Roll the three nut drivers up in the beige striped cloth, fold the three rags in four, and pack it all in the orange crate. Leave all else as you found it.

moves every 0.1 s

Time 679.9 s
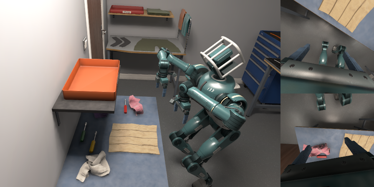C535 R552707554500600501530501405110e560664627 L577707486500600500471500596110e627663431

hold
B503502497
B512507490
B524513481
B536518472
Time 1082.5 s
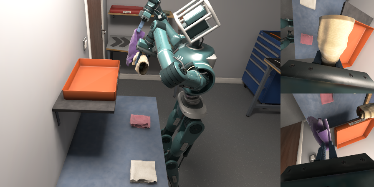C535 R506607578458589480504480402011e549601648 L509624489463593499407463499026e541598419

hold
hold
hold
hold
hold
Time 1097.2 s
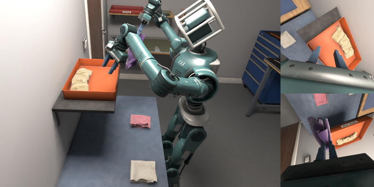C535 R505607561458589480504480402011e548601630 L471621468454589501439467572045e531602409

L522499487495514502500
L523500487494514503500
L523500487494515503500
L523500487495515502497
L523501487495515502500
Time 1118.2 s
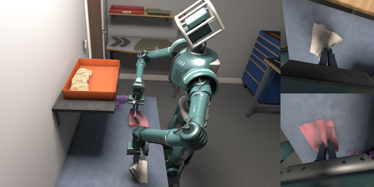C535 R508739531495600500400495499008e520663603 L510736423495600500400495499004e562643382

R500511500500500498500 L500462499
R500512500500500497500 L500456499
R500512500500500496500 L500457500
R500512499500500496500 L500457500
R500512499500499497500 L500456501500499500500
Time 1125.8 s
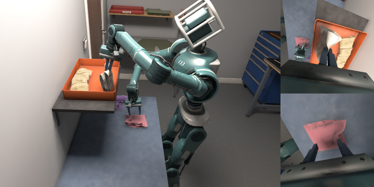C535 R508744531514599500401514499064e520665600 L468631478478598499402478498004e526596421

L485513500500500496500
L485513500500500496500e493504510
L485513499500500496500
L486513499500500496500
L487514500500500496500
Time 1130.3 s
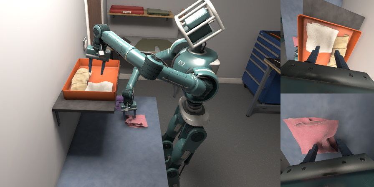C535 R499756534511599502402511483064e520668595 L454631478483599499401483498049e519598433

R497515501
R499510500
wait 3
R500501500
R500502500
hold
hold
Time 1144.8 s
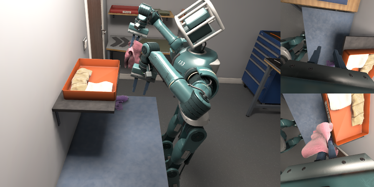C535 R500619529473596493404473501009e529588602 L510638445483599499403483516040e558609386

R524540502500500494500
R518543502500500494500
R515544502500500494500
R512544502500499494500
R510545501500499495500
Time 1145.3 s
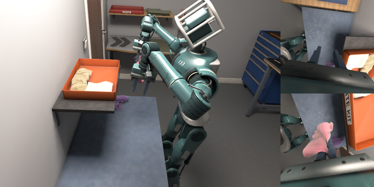C535 R508640530482598493402482500009e526598607 L510638445483599499403483516040e558609386

R508546501500500495500e494517505
R506545501500500495500
R506545501500499495500
R505545501500499495500
R504545501500500495500
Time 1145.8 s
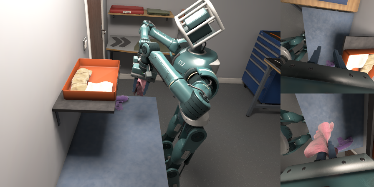C535 R512668530493599493400493499009e521609609 L510638445483599499403483516040e558610386

R504545501500500495500
R503545501500500495500e493521499
R503544500500500495500
R507541500500499492500
R510538500500499489500
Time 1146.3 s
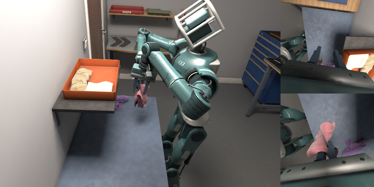C535 R516693530506600493400506499009e517622608 L510638445483599499403483516040e558609386

R512536500500499488500
R513535500500499488500
R513534500500499488500
R514534501500499488500
R515534501500499488500e498522494
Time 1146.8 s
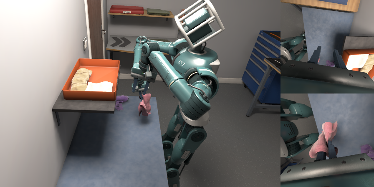C535 R523712531530595493405530497009e515636606 L510638445483599499403483516040e558610386

R514531500500500489500
R509519500500500493500
hold
hold
hold
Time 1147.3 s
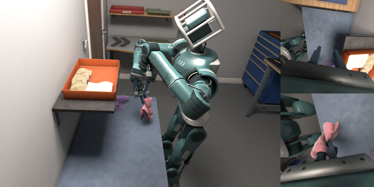C535 R527719531538592494408538496009e515642604 L510638445483599499403483516040e558610386

hold
hold
hold
hold
hold
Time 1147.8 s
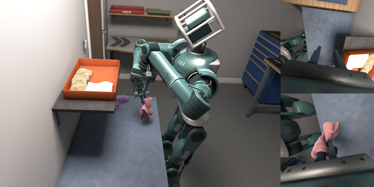C535 R526719531538592494407538496009e515642604 L510638445483599499403483516040e557610386

hold
hold
hold
hold
R499500500
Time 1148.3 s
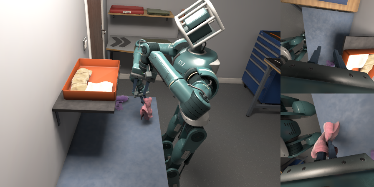C535 R526719531538592494407538497009e515642604 L510638445483599499403483516040e557610386

R498500500 B499501500
R497500501 B497501500
R496500502 B495502500
R494500503 B494503500
R492500503 B492503500
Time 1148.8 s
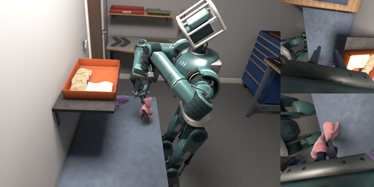C535 R526719531538592494408538496009e517642604 L512638445483599499403483516040e559610386

R491500503 B491503500
R490499504 B490504500
R488499504 B489505500
R487500505 B487506500
R487500505 B486506500
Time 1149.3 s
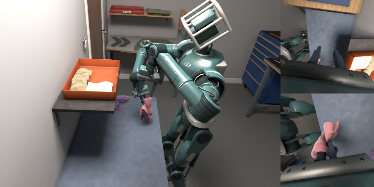C535 R526719531538592494408538497009e523642602 L518638442483599499403483516040e565610383

R486500505 B486506500
R486500506 B486506500
R486500506 B486506500
R486500506 B485506500
R486500506 B485506500
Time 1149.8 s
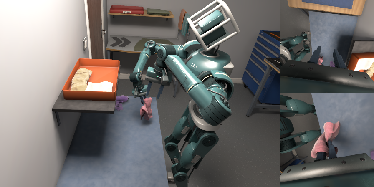C535 R526719531538592494408538497009e532642599 L527638438483599499403483516040e573610380

R486500505 B486506500
R486500505 B487505500
R487500505 B487505500
R488500505 B488505500
R489500504500500501500 B489505500
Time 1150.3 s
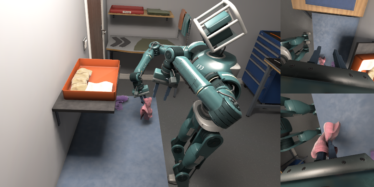C535 R527719531538592493408538497009e539642596 L534638436483599499403483516040e581610377

R490500503 B491504500
R492500503 B492503500
R493500503 B493503500
R495500503 B495502500
R497500501 B497501501
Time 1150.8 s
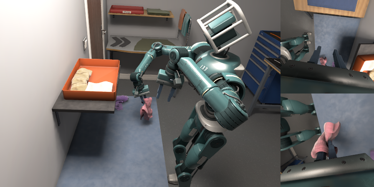C535 R527719530537593494407537496009e543642594 L538638434483599499403483516040e585610375

R498500501 B498501501
hold
hold
hold
hold
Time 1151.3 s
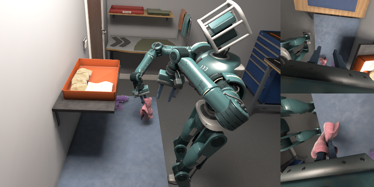C535 R527719530537592494407537496009e543642594 L538638434483599499403483516040e586610375

hold
hold
hold
hold
hold
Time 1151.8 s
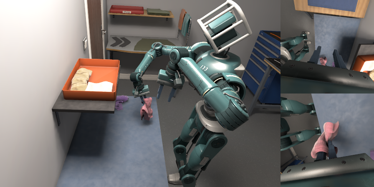C535 R527719530537593494407537496009e543642594 L538638434483599499403483516040e586610375

hold
hold
L500503501501500500500
R499498500500500501500 L498520503506499499500
R499497500 L496538506512499498497
R499496500500500502500 L495546508515499498500
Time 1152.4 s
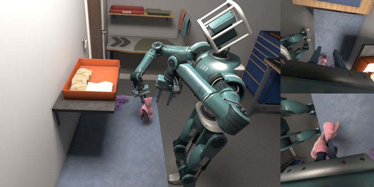C535 R526718530537593494407536497009e543641594 L538646435485598508402484513037e588615373

R499496500500500502500 L495546510515498498500
R499496500500500502500 L495545511515498498500
R498496500 L495544512515499498500
R498496500500500501500 L495544513515499498500
R499496500500500502500 L494544514515498498497
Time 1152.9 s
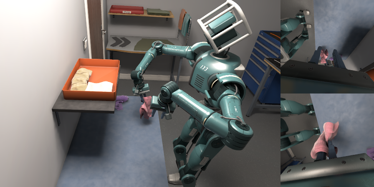C535 R526716530533594494406533497009e544640595 L535672442489593536401486506037e593627369

R499496500500500502500 L495543515515498498500e503508499
R498496500500500502500 L495542517515498498500e497508500
R498496500500500502500 L494541518515498499500e492511502
R499497500500500502500 L495541520515499499500
R499497500500500502500 L495540522515499498500
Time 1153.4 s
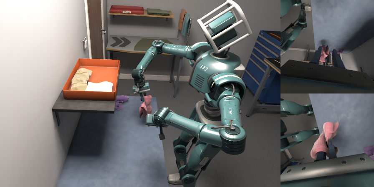C535 R525714530529595494404529497009e544638596 L531695452491579561401489499034e590633369

R499496500 L494539523515498498500
R498496500500500501500 L494538525515498498497
R498496500500500502500 L494536527515498498500
R499496500500500502500 L494534530514498498500
R499496501500500502500 L494532532514499498500
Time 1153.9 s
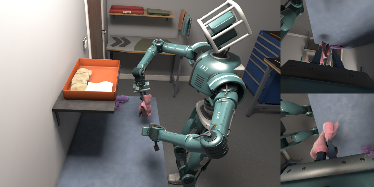C535 R524712530526596494404526497009e545637597 L528716466491559580400495493031e579647375

R499496501500500502500 L494530535515499498500
R499496500500500502500 L494528537514498498500
R498496500 L494525538510499499497
R498496500500501502500 L494522540505499500500e484529527
R499496500 L494518542502499500500e481521528
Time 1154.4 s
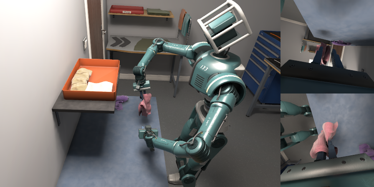C535 R523710531523597494403522498009e545635598 L525731487491541591400500490028e572669389

R499496500500500502500 L495514540
L497508525
hold
L500500499
hold
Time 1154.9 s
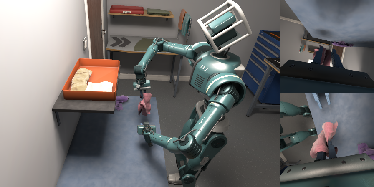C535 R523709531521598494402521498009e545635598 L523734498491541591401500490028e567674396

L500500500
hold
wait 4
L494498506503502500500
L488496511505504500500
L488496514506505500500
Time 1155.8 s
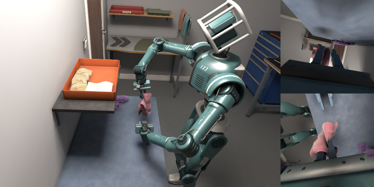C535 R523709531521598494402521498009e545635598 L521734500494537593400501493028e566676400

L489497515507505501500
L490497517507504501500
L492498518506504500500
L494499518504504500500
L495499519503502500500
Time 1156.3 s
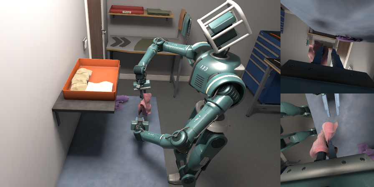C535 R523709531521598494402521498009e545635598 L515732511502525597400500502028e562681411

L496500519502501500500
L497501519501500500497
L498501519
L499502519
L500502519
